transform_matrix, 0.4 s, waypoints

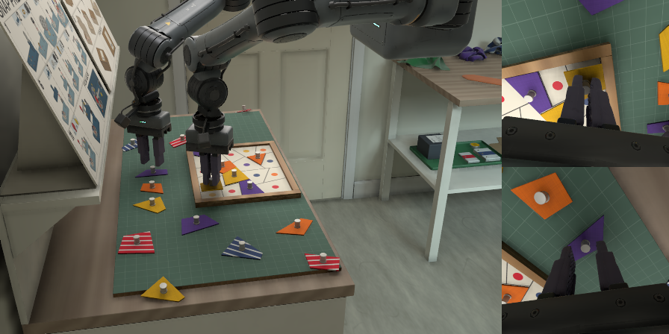R 604 -35 899, 0 0 -100, 86 -50 0, 30. L 473 116 910, 0 0 -100, 92 -40 0, 10. Base. Camera 574 1246 1499, -15 -88 -44, -99 17 -1
right matrix: 0.503 0.864 0.001 0.604 0.864 -0.503 0.000 -0.035 0.000 0.001 -1.000 0.899; gripper: 0.030
left matrix: 0.397 0.918 -0.001 0.473 0.918 -0.397 -0.001 0.116 -0.002 -0.001 -1.000 0.910; gripper: 0.010
base: 0.000 0.000 0.000

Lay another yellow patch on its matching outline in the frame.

right matrix: 0.503 0.864 0.001 0.605 0.864 -0.503 0.000 -0.034 0.000 0.001 -1.000 0.887
left matrix: 0.396 0.918 -0.001 0.471 0.918 -0.396 -0.001 0.114 -0.001 -0.001 -1.000 0.896; gripper: 0.000
